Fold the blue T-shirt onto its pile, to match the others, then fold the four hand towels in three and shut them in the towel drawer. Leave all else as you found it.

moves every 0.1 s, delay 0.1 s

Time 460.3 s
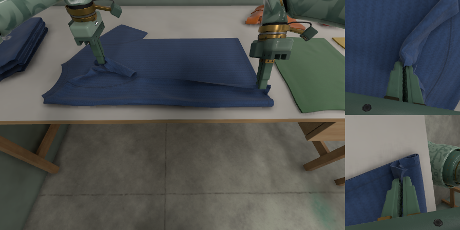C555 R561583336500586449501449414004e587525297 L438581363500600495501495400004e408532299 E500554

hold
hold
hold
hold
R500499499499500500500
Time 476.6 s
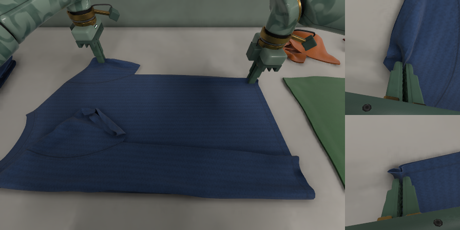C555 R559586349500600503500503400004e602528289 L434584370500600502500502400004e412536301 E500554

R500484495503500500500 L501468488501500500500
R500485494503500500500 L501470486501500500500
R500486492504500500500 L501472484501500500500
R500487491505500500500 L500474480501500500500
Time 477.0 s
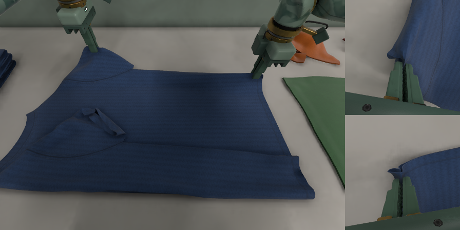C555 R559580346500600508500508400004e605525287 L434570365500600504500504400004e405529298 E500554

R500487489505500500500 L500475476501500499500
R500489487504500500500 L500478472501500499500
R500490486504500500500 L500482470501500500500
R500492486504500500500 L500486470501500500500
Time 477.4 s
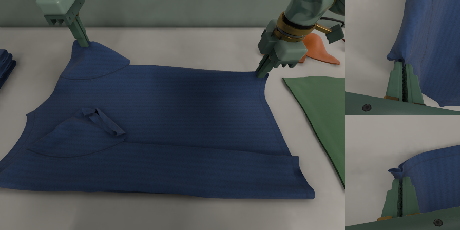C555 R559575342500599515500515401004e609523282 L434561354500600507500507400004e396524293 E500554

R500494485504500500500 L500488469
R500495484504500500500 L500490468501500500500
R501496483505500500500 L500493467501500500500
R500497483505500500500 L500495466501500500500
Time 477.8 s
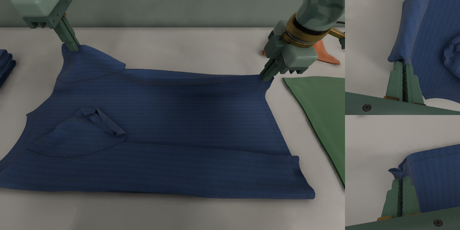C555 R559573335500598522500522402004e614523278 L434556341500600510500510400004e387520286 E500554

R500499483504500500500 L500498466501500500500
R500501484504500500500 L500502467501500500500
R500503484504500500500 L501505467501500499500
R500504484504500500500 L501507467501500499500
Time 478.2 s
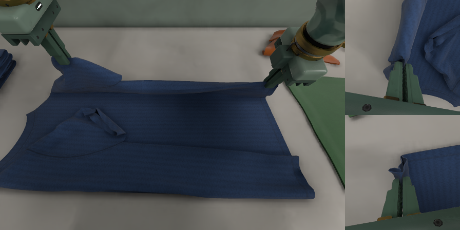C555 R559573328500596528500528404004e618524273 L434556327500599512500512401004e379519278 E500554

R500504484504500500500 L500508468501500500500
R501505485505500500500 L500511469501500500500
R500507486505500500500 L501514470501500500500
R500508487504500500500 L500517471501500500500
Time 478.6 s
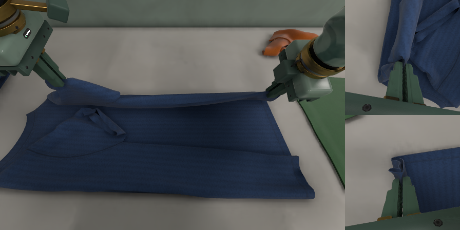C555 R559575321500593536500536407004e622526267 L434561312500599515500515401004e372521270 E500554

R500509488504500500500 L500520473501500500500
R500510490505500500500 L500523477502500500500
R500510492505500500500 L500525480
R501511495505500500500 L500527483501500500500
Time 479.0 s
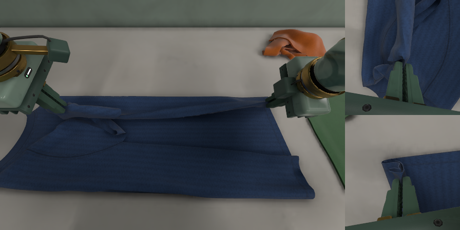C555 R559579317500591541500541409004e624528264 L434570303500598518500518402004e368525266 E500554

R500511496505500500500 L500528486502500500500
R500509496505500500500 L500523490
R500506497 L500516494
R500503498502500500500 L500508497
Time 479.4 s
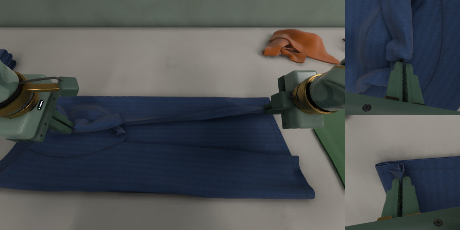C555 R559583316500588547500547412004e626531262 L434581298500598519500519402004e366530263 E500554

hold
L500500499
hold
hold
hold
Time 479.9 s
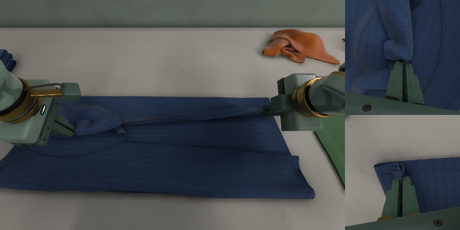C555 R559584316500588548500548412004e626532262 L434582297500598519500519402004e366532263 E500554

hold
R500500501 L500499500501500500500
hold
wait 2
R500500498 L500501494497499500500
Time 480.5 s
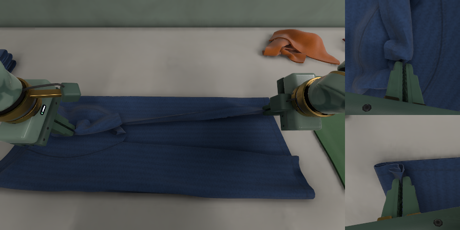C555 R559584316500588548500548412004e626532262 L434582297500598520500520402004e366532262 E500554

R500502497 L500502488493499500500
R501502497 L500502487491500500500
R501502498 L500502488492500500500
R500501498 L500501493495500500500
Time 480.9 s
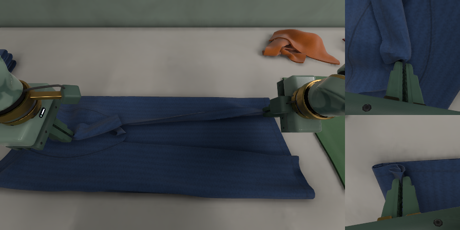C555 R559585315500588548500548412004e626532261 L434583293500599510501510401004e366531263 E500554

L500500497
hold
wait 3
L500501500
hold
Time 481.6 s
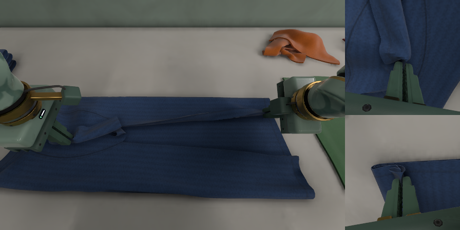C555 R559585315500588548500548412004e626532261 L434583292500600507500507400004e366531263 E500554

hold
hold
R500500500500500500524 L500499500500500500524
hold
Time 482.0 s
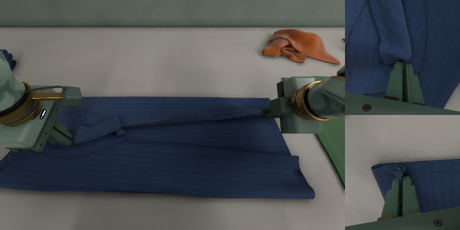C555 R559585315500588548500548412004e626532261 L434584292500600507500507400004e366531263 E500554

hold
R500499499
hold
hold
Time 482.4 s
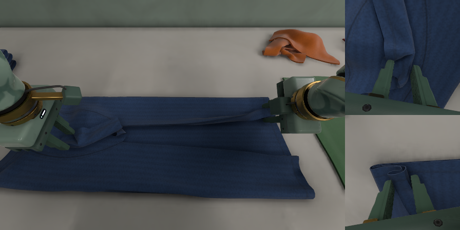C555 R559585315500588548500548412028e626532261 L434583292500600507500507400028e366531263 E500554

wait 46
R500498495497500500516 L500499493497500500522
R500497490495500500500 L500498486493500500500
R500495485492500500500 L500496480489500500500
R500493481489500500500 L501494477487500500500
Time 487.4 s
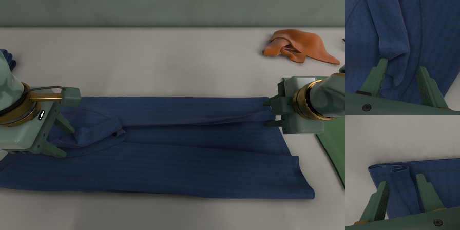C555 R559585313500589545500545411044e626532261 L434583289500600502500502400050e366531263 E500554

R502489482489500500500 L501489485491500500500
R504484485489500500500 L502484495496500500500
R505477487489500500500 L504475501500500500500
R506472488489500500500 L506468504502500500500
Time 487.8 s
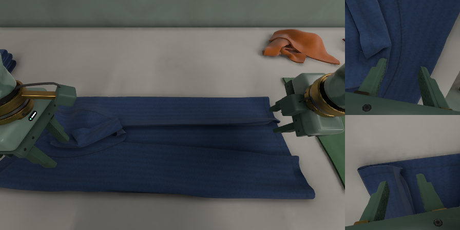C555 R560580306500595530500530405044e626529260 L435579283500599490500490401050e367528264 E500554

R507469489490500500500 L508463505503500500500
R507469490490500500500 L508462506503500500500
R505474492492500499500 L506469505503500500500
R504481494494500499500 L504479503
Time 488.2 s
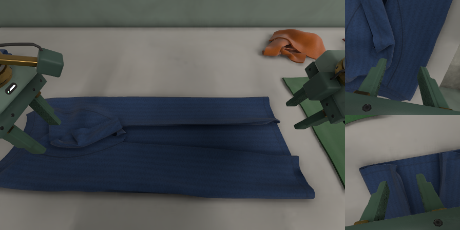C555 R563568301499599516500516401044e626524259 L438564285500600494500494400050e370519266 E500554

R502490496496500500500 L502489501
L501496500
hold
hold
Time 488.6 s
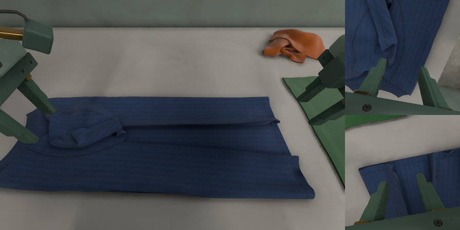C555 R564563299499600510500510400044e626522259 L439558286500600495501495400050e371516266 E500554

hold
B497494500
B491485500
B485475500
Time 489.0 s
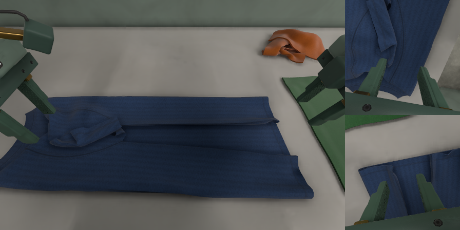C555 R564563299500600509500509400044e626522259 L439558286500600495500495400050e372516266 E500554

B481467500
B478462500
B476460500
B477462500
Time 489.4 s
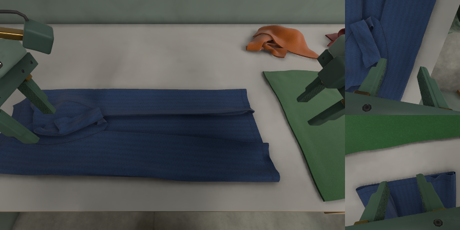C555 R564563299500600510500510400044e624522260 L439558286500600495501495400050e369516268 E500554

B480466500
B484473499
B489482499
hold
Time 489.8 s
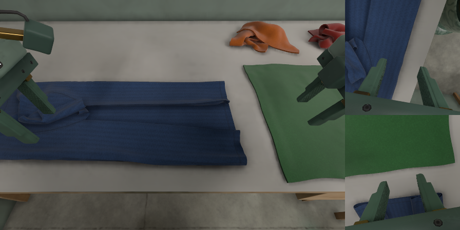C555 R564563299499600510500510400044e624522260 L439558286500600495501495400050e369516267 E500554

hold
hold
hold
R500499500500501500513 L502499499500499500508
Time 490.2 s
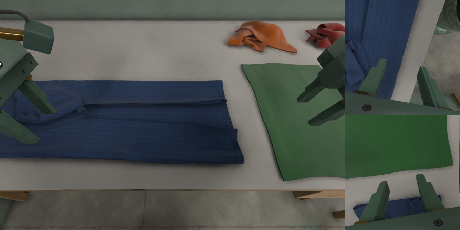C555 R564563299500600510500510400044e626522259 L439558286500600495501495400050e371516266 E500554

R497500504500504500500 L507500500500496500500
R495501509499507500500 L515501500500493500500
R493501516499512501500 L525502500501488500500
R490501521499516501500 L532502501501485500500
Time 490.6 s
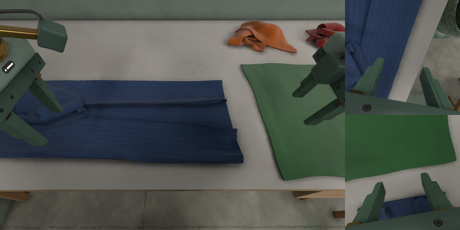C555 R563563302500600509492509401057e625522262 L443558286500600495508495400058e373514269 E500554

R488501524499517501500 L535502501501483500500
R488501525499517501500 L536502501501482500500
R489500524499517501500 L536502500501483500500
R489500524499518501500 L536501500501483500500
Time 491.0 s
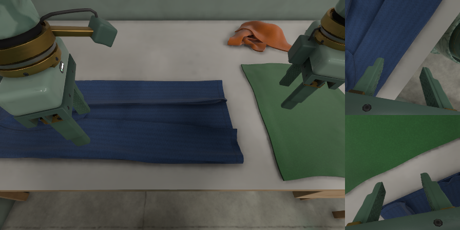C555 R557564313501600506467506406057e619521271 L458560287500600497533497406058e385508279 E500554

R488501524499517500500 L535501501501483499500
R488501523499517500500 L535502501501482499500
R488501522499517501500 L536502500501482499500
R489501521499517501500 L536502500501483500500
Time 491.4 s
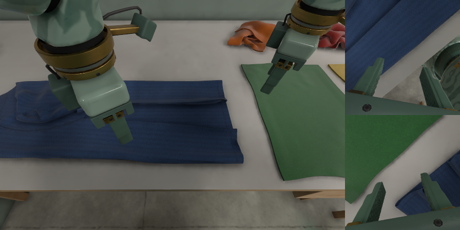C555 R553564323501600503444503417057e611520280 L473561288500600498557498418058e399501287 E500554

R489501520499518501500 L536502501501483500500
R489501518500518501500 L536503501501483499500
R490501516500517501500 L537504500501483499500
R490502514499517501500 L537504500501482499500
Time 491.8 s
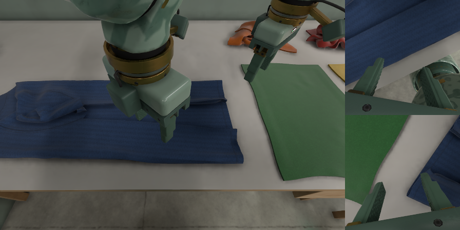C555 R548565332500600501424501435057e604521286 L489562288499600499576500434058e415495290 E500554

R489504512499517500500 L538505500501482499500
R489506510500517500500 L538508499501483499500
R489509508501517500500 L538511499500483499500
R488511507501517500500 L539513499500482499500
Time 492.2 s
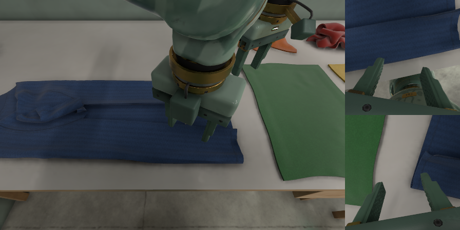C555 R543567337500600499410500457057e598523291 L505565288499600500590501456058e433492291 E500554

R487513506501517500500 L540516498500482499500
R487514505501517500500 L540517498500483499500
R487515504500517500500 L540517499500483499500
R488514505500516500500 L538517499501483499500e537516498
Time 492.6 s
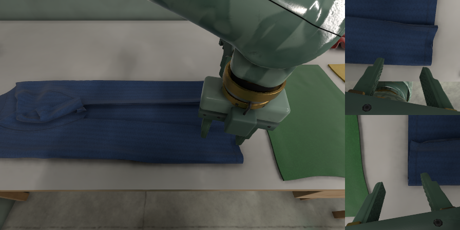C555 R538573340500600500402500481057e594527294 L522572288499600499598501481058e451494290 E500554

R490511504501513500500 L531514499501485499500e528521502
R493507503501510500500 L523509499500489499500e518519503
R496503501 L512504499e509511502
hold
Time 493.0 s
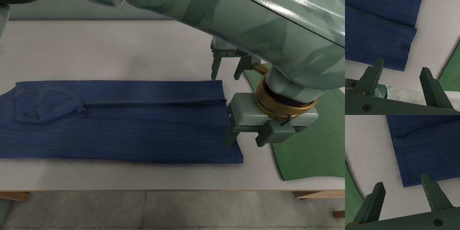C555 R534578341500600500400500499057e590531297 L534578287499600499600501500058e464501290 E500554

R500499499500500500500
hold
R500500500 L500500500
R499502499 L499502500
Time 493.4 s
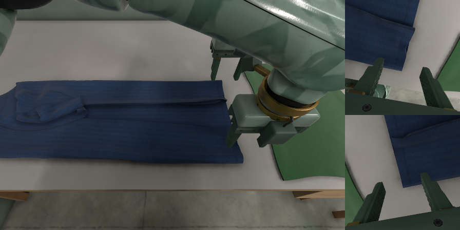C555 R534578342500600500400500500057e590531297 L534578287500600500600500500058e465502290 E500554

R498505499 L499506500e499509505
R497509500 L498510500e498514508
R497512500e498504501 L497513500e498513507
R497512500e499507500 L497513500e499509505
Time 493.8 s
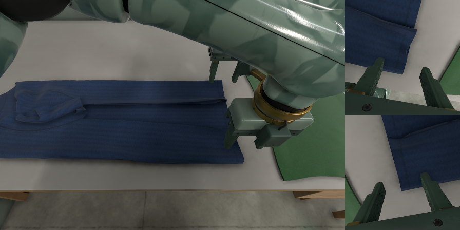C555 R533581341500600500400500500057e590532297 L533581287500600499600500500058e464505292 E500554

R497512499 L497513499e500507503
R497513499 L497514499e501508503
R497512500 L497514500
R497510499 L497511500
